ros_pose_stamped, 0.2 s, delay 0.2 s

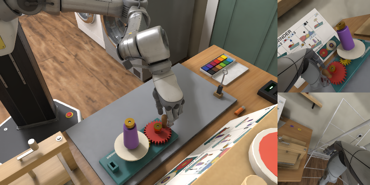R 562 7 291, 0 0 -100, 100 0 0, 104, tips 9 -10 133, 25 112 135, 7 113 135, -11 113 131. L 547 587 90, 0 0 -100, -98 -18 0, 22, tips 14 -24 134, 16 -77 135, 7 -47 79, -11 -43 71. Camera 961 406 651, -68 17 -71, 27 96 -3
right_pose: {position: {x: 0.5621, y: 0.0069, z: 0.2905}, orientation: {x: 0.707, y: 0.707, z: -0.002, w: 0.000}}
right_gripper: {position: 0.1037}
right_thumb: {thumb_x: 0.0088, thumb_y: -0.0100, thumb_z: 0.1331}
right_index: {index_x: 0.0249, index_y: 0.1122, index_z: 0.1349}
right_middle: {middle_x: 0.0065, middle_y: 0.1127, middle_z: 0.1353}
right_ring: {ring_x: -0.0114, ring_y: 0.1131, ring_z: 0.1314}
left_pose: {position: {x: 0.5475, y: 0.5871, z: 0.0898}, orientation: {x: -0.769, y: 0.639, z: -0.003, w: 0.000}}
left_gripper: {position: 0.0218}
left_thumb: {thumb_x: 0.0142, thumb_y: -0.0240, thumb_z: 0.1341}
left_index: {index_x: 0.0163, index_y: -0.0773, index_z: 0.1354}
left_middle: {middle_x: 0.0071, middle_y: -0.0466, middle_z: 0.0787}
left_ring: {ring_x: -0.0106, ring_y: -0.0433, ring_z: 0.0709}

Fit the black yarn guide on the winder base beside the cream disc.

right_pose: {position: {x: 0.5622, y: 0.0069, z: 0.2905}, orientation: {x: 0.706, y: 0.708, z: -0.002, w: 0.001}}
left_pose: {position: {x: 0.5395, y: 0.6097, z: 0.1288}, orientation: {x: -0.777, y: 0.629, z: 0.001, w: -0.002}}
left_gripper: {position: 0.0222}
left_thumb: {thumb_x: 0.0142, thumb_y: -0.0241, thumb_z: 0.1341}
left_index: {index_x: 0.0159, index_y: -0.0777, index_z: 0.1359}
left_middle: {middle_x: 0.0071, middle_y: -0.0468, middle_z: 0.0803}
left_ring: {ring_x: -0.0107, ring_y: -0.0435, ring_z: 0.0706}
